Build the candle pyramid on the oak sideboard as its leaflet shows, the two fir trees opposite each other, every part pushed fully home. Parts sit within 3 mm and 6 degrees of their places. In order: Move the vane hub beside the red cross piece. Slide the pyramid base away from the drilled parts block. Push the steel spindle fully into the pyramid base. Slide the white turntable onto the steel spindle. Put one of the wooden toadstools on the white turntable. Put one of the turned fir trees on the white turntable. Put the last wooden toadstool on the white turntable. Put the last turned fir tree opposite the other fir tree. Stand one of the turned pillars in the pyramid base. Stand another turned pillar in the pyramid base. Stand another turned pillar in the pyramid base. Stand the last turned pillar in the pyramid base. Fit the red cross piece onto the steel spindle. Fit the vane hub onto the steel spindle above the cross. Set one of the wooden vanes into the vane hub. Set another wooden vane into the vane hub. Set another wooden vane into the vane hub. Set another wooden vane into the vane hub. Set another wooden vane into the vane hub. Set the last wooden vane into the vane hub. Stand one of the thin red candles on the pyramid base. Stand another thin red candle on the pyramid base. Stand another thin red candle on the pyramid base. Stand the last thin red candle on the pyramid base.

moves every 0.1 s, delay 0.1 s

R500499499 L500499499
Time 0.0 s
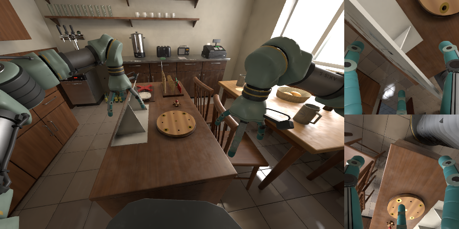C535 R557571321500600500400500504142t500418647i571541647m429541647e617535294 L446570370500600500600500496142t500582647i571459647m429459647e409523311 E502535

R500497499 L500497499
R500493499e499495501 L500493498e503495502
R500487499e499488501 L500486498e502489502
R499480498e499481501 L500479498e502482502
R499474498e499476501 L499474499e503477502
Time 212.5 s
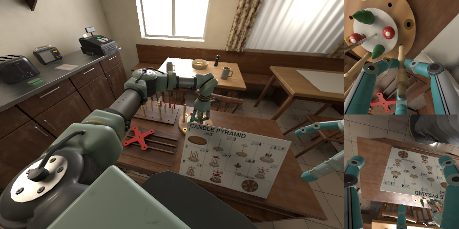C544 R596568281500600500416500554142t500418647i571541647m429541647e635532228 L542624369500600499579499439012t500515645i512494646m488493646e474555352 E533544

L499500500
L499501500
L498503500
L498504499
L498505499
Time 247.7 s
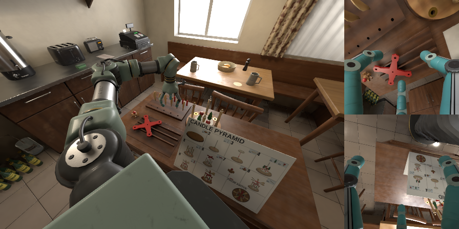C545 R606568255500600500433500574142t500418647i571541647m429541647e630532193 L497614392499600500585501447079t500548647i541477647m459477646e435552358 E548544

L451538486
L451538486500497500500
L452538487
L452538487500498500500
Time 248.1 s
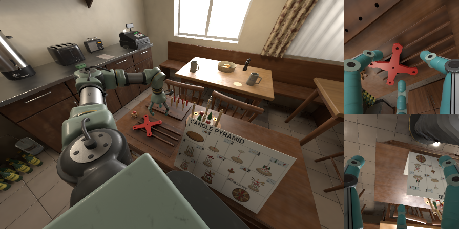C545 R606568255500600500433500574142t500418647i571541647m429541647e630532193 L480628388500600500586500449079t500548647i541477647m459477646e421555351 E548544

L455537487500498499500
L464533489500498499500
L476528492
L488517496500499500500
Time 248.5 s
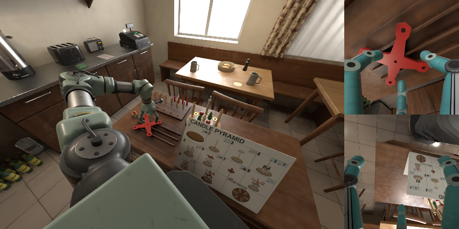C545 R606568255500600500433500574142t500418647i571541647m429541647e630532193 L464642384500600500587500451079t500548647i541477647m459476646e412555345 E548544

hold
hold
hold
hold
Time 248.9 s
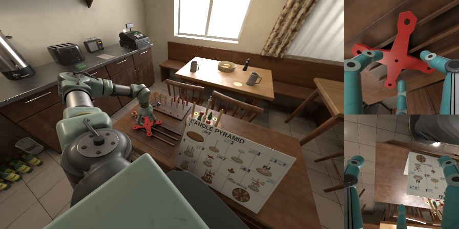C545 R606568255500600500433500574142t500418647i571541647m429541647e630532193 L461647383500600500588500452079t500548647i541477647m459476646e411555344 E548544

L500505499
L501513499
L501519498
L501519498
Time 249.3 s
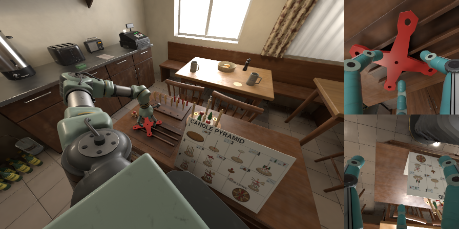C545 R606568255500600500433500574142t500418647i571541647m429541647e630532193 L461650384500600500588500452079t500548647i541477647m459476646e412556345 E548544

L500516498
L500512499
L500507498
Li500499500
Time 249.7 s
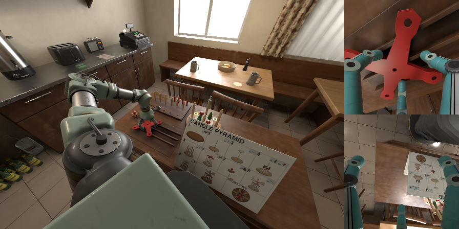C545 R606568255500600500433500574142t500418647i571541647m429541647e630532193 L461656383500600500588500452080t500548647i542477647m458477646e415558346 E548544

hold
Lt500496500i496502500m504501500
Lt500488500i489505500m511506500
Lt500488500
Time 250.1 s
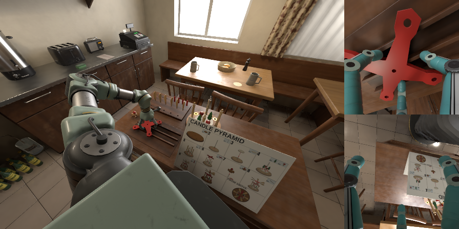C545 R606568255500600500433500574142t500418647i571541647m429541647e630532193 L461656384500600500588500452078t500546647i542477647m459477646e415558347 E548544

Lt500488500i489505500m511506500
L499499499t500488500i499500500m500499500
Lt500499499i495502499m504501499
Lt500498498i490505497m510504497
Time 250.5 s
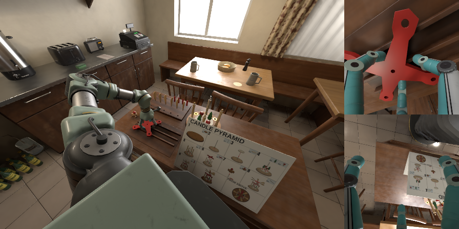C545 R606568255500600500433500574142t500418647i571541647m429541647e630532193 L461656384501600500588500452060t500531647i537480647m464481647e415558347 E548544

Lt500495497i483508496m517508496
Lt500491497i481509495m519509495
Lt500491497i479509494m520509494
hold
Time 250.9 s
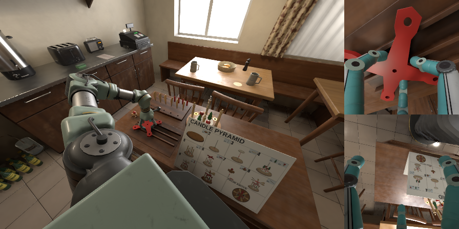C545 R606568255500600500433500574142t500418647i571541647m429541647e630532193 L461656383500600500588500452052t500525644i536485646m465486646e415558347 E548544

Lm520505495
Lt500498500
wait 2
L500491499
L500485499
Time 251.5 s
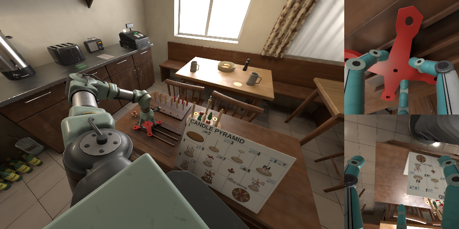C545 R606568255500600500433500574142t500418647i571541647m429541647e630532193 L461656383500600500588500452050t500523643i535486646m465487646e415558347 E548544

L500480499i480504495
L500481498
L500486498
hold
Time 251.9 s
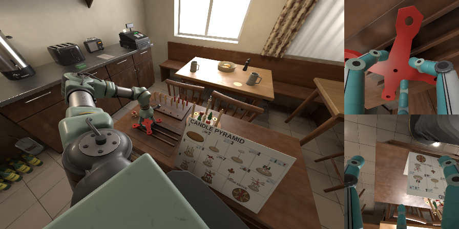C545 R606568255500600500433500574142t500418647i571541647m429541647e630532193 L461651383500600500588500452050t500523643i535486646m465487646e413556345 E548544

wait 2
Lm521504495
hold
L505495500500499500500
L514490502500498500500
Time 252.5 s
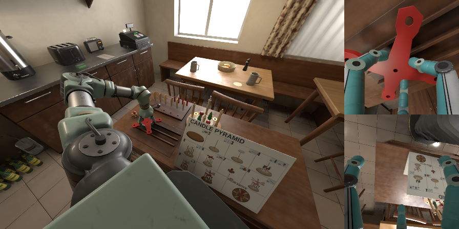C545 R606568255500600500433500574142t500418647i571541647m429541647e630532193 L461650383500600500588500452050t500523643i535486646m465487646e413556345 E548544

L528483506500496500500
L540477509501494501500
L549471512501492501500
L552468512500491500500e535501522
